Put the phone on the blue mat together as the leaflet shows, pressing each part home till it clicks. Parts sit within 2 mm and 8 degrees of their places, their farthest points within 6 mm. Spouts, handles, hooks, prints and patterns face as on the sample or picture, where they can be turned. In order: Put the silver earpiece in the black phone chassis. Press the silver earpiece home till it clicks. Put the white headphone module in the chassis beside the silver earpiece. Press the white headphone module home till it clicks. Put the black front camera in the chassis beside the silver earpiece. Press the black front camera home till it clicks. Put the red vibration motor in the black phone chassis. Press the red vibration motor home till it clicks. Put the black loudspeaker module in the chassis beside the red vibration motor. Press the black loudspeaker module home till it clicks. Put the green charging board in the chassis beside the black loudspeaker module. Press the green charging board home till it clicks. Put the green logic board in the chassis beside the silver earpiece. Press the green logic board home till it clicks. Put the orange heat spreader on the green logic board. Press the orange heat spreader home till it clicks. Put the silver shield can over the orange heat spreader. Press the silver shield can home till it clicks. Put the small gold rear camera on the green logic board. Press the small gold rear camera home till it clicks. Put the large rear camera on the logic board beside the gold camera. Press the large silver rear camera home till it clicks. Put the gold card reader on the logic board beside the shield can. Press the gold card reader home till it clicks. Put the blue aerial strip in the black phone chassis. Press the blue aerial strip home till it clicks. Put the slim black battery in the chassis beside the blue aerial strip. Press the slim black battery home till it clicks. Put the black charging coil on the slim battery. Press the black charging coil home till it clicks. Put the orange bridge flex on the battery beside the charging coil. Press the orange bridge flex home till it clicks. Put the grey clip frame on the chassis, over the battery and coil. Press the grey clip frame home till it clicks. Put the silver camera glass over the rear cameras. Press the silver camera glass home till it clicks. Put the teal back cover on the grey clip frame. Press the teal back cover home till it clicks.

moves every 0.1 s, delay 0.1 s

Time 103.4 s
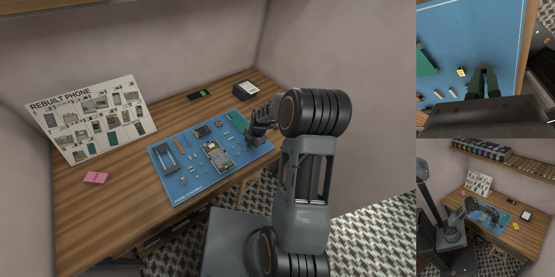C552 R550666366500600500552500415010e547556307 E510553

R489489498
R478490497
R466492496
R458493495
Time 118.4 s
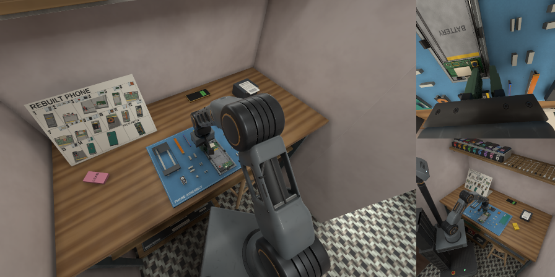C552 R492666364501600501414501448018e519560306 E510553

hold
hold
R500495500500500500510
R501490500
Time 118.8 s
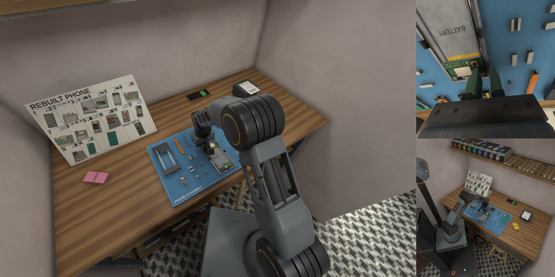C552 R492665364500600500414500448018e519560306 E510553

R507488502
R516489505
R528489509
R538491512
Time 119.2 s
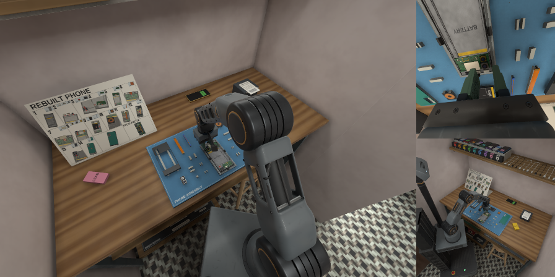C552 R500660366500600501415500448028e523557305 E510553

R543493513
R544495513
R543497513
R542499514
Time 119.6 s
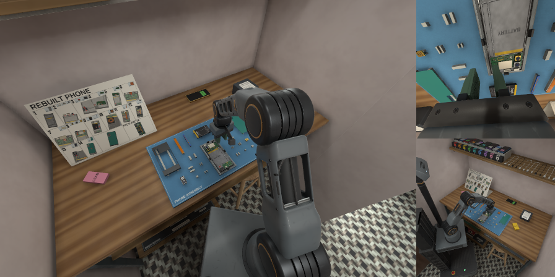C552 R517658372500600500414500448028e532556307 E510553

R543502514
R543505513
R543507513
R540508513
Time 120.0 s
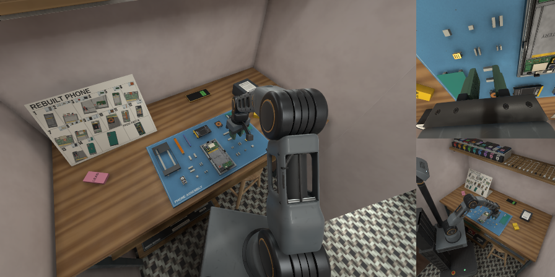C552 R538660378500600500415500448028e540559310 E510553

R530509510
R519510506
R508506502
R503502501
